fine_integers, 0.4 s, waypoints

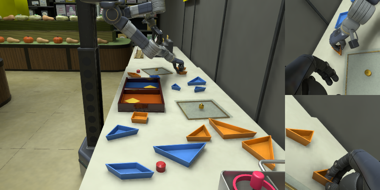R 551 180 23, 23 11 -97, 88 40 26, 0, tips 15 42 123, 25 53 125, 5 53 124, -10 40 60, -20 39 55. L 367 338 223, -7 5 -100, -82 57 9, 25, tips 15 -27 124, 23 -66 126, 6 -67 125, -10 -40 66, -22 -39 59. Base. Camera 275 -1437 445, -1 93 -36, 100 1 1
55105,17964,2341,16161,25068,3297,0,1517,4150,12337,2454,5280,12494,544,5318,12440,-950,3995,6034,-2050,3915,5456,36693,33776,22313,14346,-27510,-1239,2457,1499,-2704,12447,2330,-6644,12589,599,-6678,12524,-989,-4008,6637,-2152,-3929,5923,0,0,0

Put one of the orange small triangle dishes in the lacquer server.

55107,17961,2596,16162,25070,3294,0,2106,7856,10136,1845,3329,11502,438,3521,11340,-954,4051,5777,-2056,3966,5257,36700,33768,22312,14346,-27510,-1246,2462,1516,-2704,12452,2327,-6647,12591,597,-6696,12531,-1021,-4024,6600,-2119,-3928,5950,-1,-1,-1
